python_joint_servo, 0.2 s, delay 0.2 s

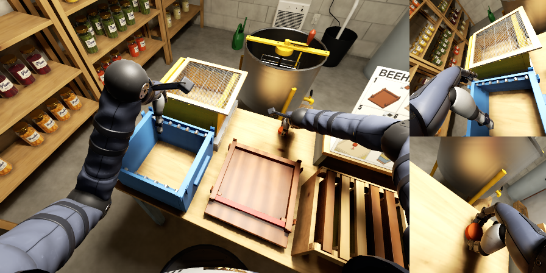R joints 68 38 -111 56 45 -33 82, 657 -384 29, 0 0 -100, 91 -42 0, 37, tips 15 20 124, 24 72 125, 6 72 125, -10 41 65, -22 39 59. L joints 35 9 -26 121 7 -115 30, 510 109 313, 0 0 -100, -100 0 0, 96, tips 15 12 123, 21 -106 124, 4 -106 125, -13 -107 122, -28 -104 102. Torso joints 723. Base. Camera 124 -3 725, 59 -2 -81, -3 -100 0
right.servo_j([1.184, 0.669, -1.936, 0.974, 0.784, -0.582, 1.434])
right.gripper.move(0.037)
right.move_thumb(0.015, 0.020, 0.124)
right.move_index(0.024, 0.072, 0.125)
right.move_middle(0.006, 0.072, 0.125)
right.move_ring(-0.010, 0.041, 0.065)
right.move_little(-0.022, 0.039, 0.059)
left.servo_j([0.612, 0.149, -0.456, 2.110, 0.131, -2.010, 0.520])
left.gripper.move(0.096)
left.move_thumb(0.015, 0.012, 0.123)
left.move_index(0.021, -0.106, 0.124)
left.move_middle(0.004, -0.106, 0.125)
left.move_ring(-0.013, -0.107, 0.122)
left.move_little(-0.028, -0.104, 0.102)
torso.move(0.723)
base.move(0.000, 0.000, 0.000)

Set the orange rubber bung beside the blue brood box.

right.servo_j([1.265, 0.744, -1.948, 1.226, 0.701, -0.704, 1.512])
right.gripper.move(0.020)
right.move_thumb(0.017, 0.038, 0.121)
right.move_index(0.023, 0.064, 0.123)
right.move_middle(0.006, 0.063, 0.122)
right.move_ring(-0.010, 0.041, 0.060)
right.move_little(-0.021, 0.039, 0.056)
left.servo_j([0.612, 0.149, -0.455, 2.110, 0.131, -2.011, 0.520])
